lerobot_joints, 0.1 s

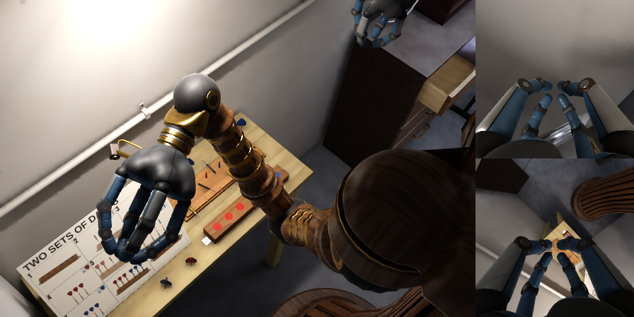R joints 80 85 -83 136 91 -98 -34, 464 -358 549, 0 0 -100, 0 100 0, 22, tips 0 -21 179, 20 0 179, 0 20 179, -20 0 179. L joints -37 26 39 138 -108 -101 58, 374 474 683, -35 88 -32, 58 -7 -81, 22, tips 0 21 179, 20 0 178, 0 -21 179, -20 0 178. Torso joints 711. Base. Camera 46 576 1431, 37 -40 -84, -70 -71 3
{"right_j1.pos": 79.9, "right_j2.pos": 85.1, "right_j3.pos": -83.4, "right_j4.pos": 136.4, "right_j5.pos": 91.3, "right_j6.pos": -98.0, "right_j7.pos": -33.7, "right_grip.pos": 11, "right_thumb_x.pos": 0.0, "right_thumb_y.pos": -20.7, "right_thumb_z.pos": 178.9, "right_index_x.pos": 20.0, "right_index_y.pos": -0.4, "right_index_z.pos": 178.7, "right_middle_x.pos": 0.0, "right_middle_y.pos": 20.5, "right_middle_z.pos": 178.9, "right_ring_x.pos": -20.0, "right_ring_y.pos": -0.4, "right_ring_z.pos": 178.7, "left_j1.pos": -36.6, "left_j2.pos": 26.3, "left_j3.pos": 39.3, "left_j4.pos": 137.8, "left_j5.pos": -108.1, "left_j6.pos": -101.1, "left_j7.pos": 57.6, "left_grip.pos": 11, "left_thumb_x.pos": 0.0, "left_thumb_y.pos": 20.9, "left_thumb_z.pos": 179.2, "left_index_x.pos": 20.3, "left_index_y.pos": 0.3, "left_index_z.pos": 178.4, "left_middle_x.pos": 0.0, "left_middle_y.pos": -20.7, "left_middle_z.pos": 178.8, "left_ring_x.pos": -20.3, "left_ring_y.pos": 0.3, "left_ring_z.pos": 178.4, "t1.pos": 710.9, "forward.pos": 0.0, "left.pos": 0.0, "turn_left.pos": 0.0}

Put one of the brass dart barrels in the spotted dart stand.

{"right_j1.pos": 79.9, "right_j2.pos": 85.1, "right_j3.pos": -83.5, "right_j4.pos": 136.4, "right_j5.pos": 91.3, "right_j6.pos": -98.0, "right_j7.pos": -33.7, "right_grip.pos": 11, "right_thumb_x.pos": 0.0, "right_thumb_y.pos": -20.4, "right_thumb_z.pos": 178.9, "right_index_x.pos": 20.3, "right_index_y.pos": -0.5, "right_index_z.pos": 178.9, "right_middle_x.pos": 0.0, "right_middle_y.pos": 20.8, "right_middle_z.pos": 179.1, "right_ring_x.pos": -20.3, "right_ring_y.pos": -0.5, "right_ring_z.pos": 178.9, "left_j1.pos": -36.2, "left_j2.pos": 21.1, "left_j3.pos": 36.0, "left_j4.pos": 137.5, "left_j5.pos": -109.0, "left_j6.pos": -102.0, "left_j7.pos": 62.8, "left_grip.pos": 11, "left_thumb_x.pos": 0.0, "left_thumb_y.pos": 21.1, "left_thumb_z.pos": 179.1, "left_index_x.pos": 20.6, "left_index_y.pos": 0.2, "left_index_z.pos": 178.5, "left_middle_x.pos": 0.0, "left_middle_y.pos": -20.3, "left_middle_z.pos": 178.8, "left_ring_x.pos": -20.7, "left_ring_y.pos": 0.2, "left_ring_z.pos": 178.5, "t1.pos": 710.9, "forward.pos": -0.2, "left.pos": 0.0, "turn_left.pos": 0.0}
